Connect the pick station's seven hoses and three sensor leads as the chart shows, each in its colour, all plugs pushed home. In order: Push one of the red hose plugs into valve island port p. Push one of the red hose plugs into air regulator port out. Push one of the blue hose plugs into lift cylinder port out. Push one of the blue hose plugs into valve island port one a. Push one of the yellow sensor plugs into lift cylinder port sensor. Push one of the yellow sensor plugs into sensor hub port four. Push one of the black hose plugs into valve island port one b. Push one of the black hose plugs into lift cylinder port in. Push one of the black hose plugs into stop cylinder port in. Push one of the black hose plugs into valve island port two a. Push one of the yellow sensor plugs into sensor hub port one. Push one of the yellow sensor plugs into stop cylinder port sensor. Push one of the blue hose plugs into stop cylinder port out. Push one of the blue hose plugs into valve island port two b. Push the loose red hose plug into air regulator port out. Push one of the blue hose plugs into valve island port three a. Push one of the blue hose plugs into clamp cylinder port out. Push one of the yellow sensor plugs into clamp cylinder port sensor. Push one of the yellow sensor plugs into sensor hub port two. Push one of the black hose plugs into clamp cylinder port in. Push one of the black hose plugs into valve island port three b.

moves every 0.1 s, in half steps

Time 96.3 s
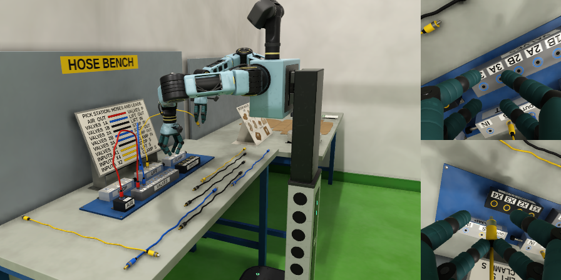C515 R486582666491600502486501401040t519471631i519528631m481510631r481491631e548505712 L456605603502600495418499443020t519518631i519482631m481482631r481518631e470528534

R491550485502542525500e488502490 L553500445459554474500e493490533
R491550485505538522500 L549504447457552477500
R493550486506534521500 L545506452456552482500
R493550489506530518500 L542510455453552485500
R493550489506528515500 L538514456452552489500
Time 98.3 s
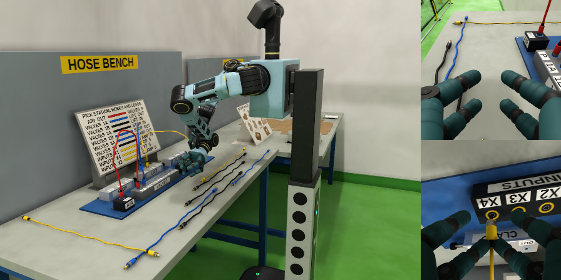C515 R479619663470593522441500419040t519471631i519528631m481510631r481491631e533521700 L474618576456539419412500548020t519518631i519482631m481482631r481518631e473543574

R501504498
R498508499
R496510499
R496508502e498516499
R496506502e503522505 Le501496506
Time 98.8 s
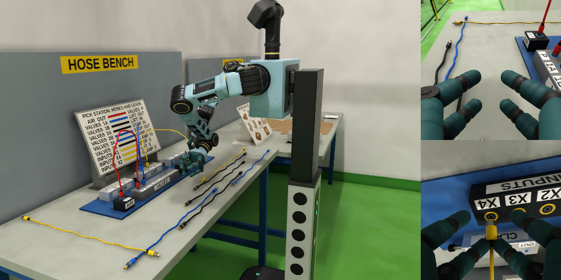C515 R478620663470593522441500419040t519471631i519528631m481510631r481491631e532523699 L474618576456539419412500548020t519518631i519482631m481482631r481518631e473542573

R497506503e505524507
R496504505e505518507
R499504504
R499504502
R501504498
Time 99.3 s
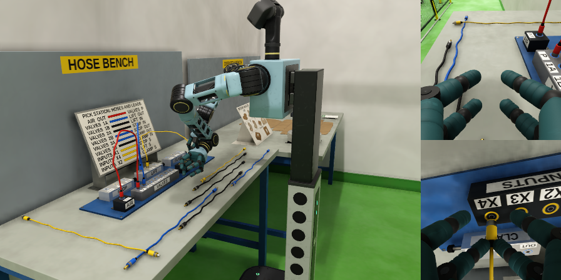C515 R477622664470593522441500419040t519471631i519528631m481510631r481491631e533526700 L474618576456539419412500548020t519518631i519482631m481482631r481518631e473542574

R503504497
hold
hold
R503502500
hold
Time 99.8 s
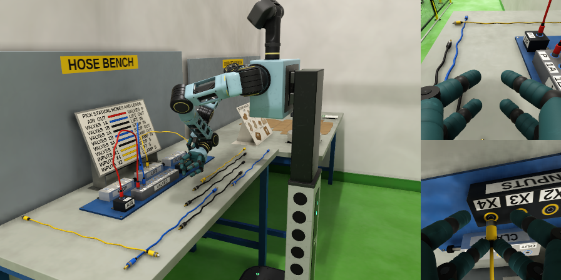C515 R477622664470593522441500419040t519471631i519528631m481510631r481491631e533526700 L474618576456539419412500548020t519518631i519482631m481482631r481518631e473542574

hold
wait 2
R505504497
R508506496
R511508493
R509510495
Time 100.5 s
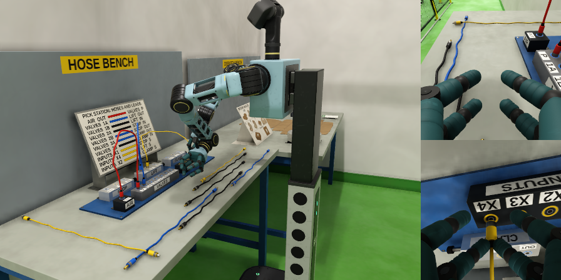C515 R478622663470593522441500419040t519471631i519528631m481510631r481491631e533526700 L474618576456539419412500548020t519518631i519482631m481482631r481518631e473542574

R508512496
R504514498
R504518498
R503520500
R502522501
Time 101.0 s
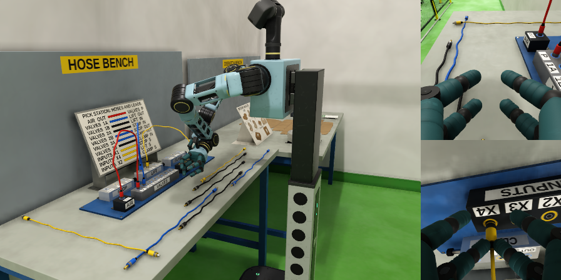C515 R479624663469593522441500419040t519471631i519528631m481510631r481492631e533528700 L474618576456539419412500548020t519518631i519482631m481482631r481518631e473542574

R502522501m500493498r500503499
Rm500490496r500505498
Rm500487495r500508497
R504512501m500485494r500511496
R504504501r500514495
